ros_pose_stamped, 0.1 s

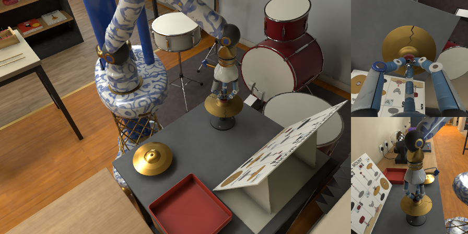R 362 352 158, 0 0 -100, -6 100 0, 17, tips 0 -18 147, 14 8 148, -14 8 148. Base. Camera 1015 -16 824, -67 16 -72, 33 94 -9
pose: {position: {x: 0.3621, y: 0.3520, z: 0.1579}, orientation: {x: 0.031, y: -1.000, z: 0.000, w: 0.002}}
gripper: {position: 0.0172}
thumb: {thumb_x: 0.0000, thumb_y: -0.0180, thumb_z: 0.1471}
index: {index_x: 0.0136, index_y: 0.0078, index_z: 0.1479}
middle: {middle_x: -0.0140, middle_y: 0.0081, middle_z: 0.1480}
base: {forward: 0.0000, left: 0.0000, turn_left: 0.000}

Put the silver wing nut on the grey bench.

pose: {position: {x: 0.3622, y: 0.3519, z: 0.1570}, orientation: {x: 0.031, y: -1.000, z: 0.000, w: 0.002}}
gripper: {position: 0.0000}
thumb: {thumb_x: 0.0000, thumb_y: -0.0108, thumb_z: 0.1444}
index: {index_x: 0.0050, index_y: 0.0033, index_z: 0.1428}
middle: {middle_x: -0.0061, middle_y: 0.0032, middle_z: 0.1429}
